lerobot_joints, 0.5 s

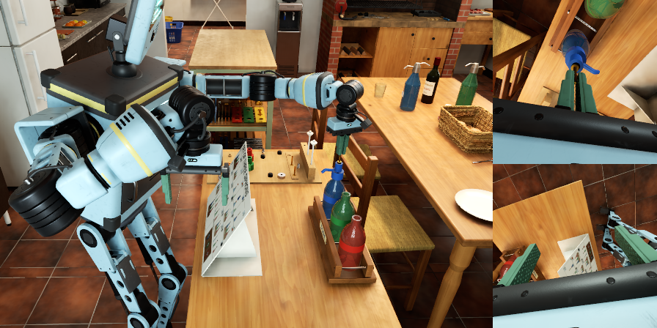R joints 114 54 -72 103 104 -115 -56, 419 -299 445, 0 -1 -100, -94 -34 0, 110. L joints 102 24 -76 38 79 -98 -35, 639 319 302, 0 0 -100, -74 -67 0, 5. Torso joints 499. Base. Camera 771 -915 941, -31 81 -50, 93 37 2
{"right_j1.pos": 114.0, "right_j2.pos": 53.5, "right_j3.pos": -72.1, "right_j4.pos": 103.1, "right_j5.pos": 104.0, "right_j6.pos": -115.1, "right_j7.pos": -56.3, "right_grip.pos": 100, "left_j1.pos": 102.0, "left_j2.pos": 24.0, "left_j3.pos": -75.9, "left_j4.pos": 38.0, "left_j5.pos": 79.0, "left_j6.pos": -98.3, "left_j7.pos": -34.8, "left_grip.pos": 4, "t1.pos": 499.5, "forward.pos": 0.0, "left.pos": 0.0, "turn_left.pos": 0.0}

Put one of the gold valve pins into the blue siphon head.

{"right_j1.pos": 114.1, "right_j2.pos": 53.6, "right_j3.pos": -72.0, "right_j4.pos": 103.3, "right_j5.pos": 104.1, "right_j6.pos": -115.1, "right_j7.pos": -56.2, "right_grip.pos": 100, "left_j1.pos": 101.6, "left_j2.pos": 24.8, "left_j3.pos": -75.7, "left_j4.pos": 40.0, "left_j5.pos": 78.9, "left_j6.pos": -98.1, "left_j7.pos": -33.5, "left_grip.pos": 0, "t1.pos": 499.4, "forward.pos": -0.1, "left.pos": 0.0, "turn_left.pos": 0.0}
